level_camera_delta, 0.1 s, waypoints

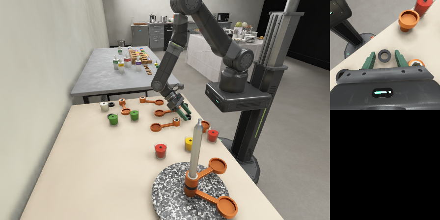R 122 483 750, 65 71 -27, -38 0 -92, 56. Camera 502, 0 51 86, 100 0 0

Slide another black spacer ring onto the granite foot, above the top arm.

R500503500500501500500
